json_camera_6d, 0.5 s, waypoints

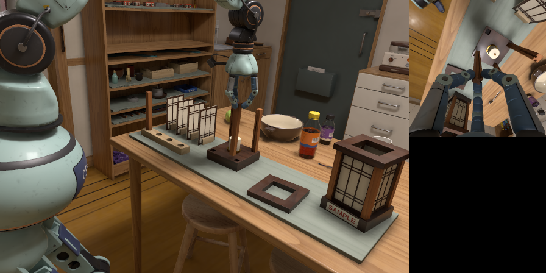R 102 -100 988, -4 92 38, 70 -25 67, 15, tips 0 -15 146, 14 9 148, -14 8 148. Base. Camera 510, 6 -92 -38
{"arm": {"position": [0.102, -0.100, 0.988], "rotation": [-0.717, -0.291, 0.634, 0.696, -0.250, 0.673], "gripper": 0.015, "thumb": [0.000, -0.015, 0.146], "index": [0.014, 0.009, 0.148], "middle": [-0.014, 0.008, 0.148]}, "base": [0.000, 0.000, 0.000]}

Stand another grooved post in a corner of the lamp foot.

{"arm": {"position": [0.112, -0.084, 0.983], "rotation": [-0.694, -0.292, 0.659, 0.720, -0.249, 0.648], "gripper": 0.000, "thumb": [0.000, -0.013, 0.145], "index": [0.007, 0.007, 0.145], "middle": [-0.008, 0.006, 0.145]}, "base": [0.000, 0.000, 0.000]}
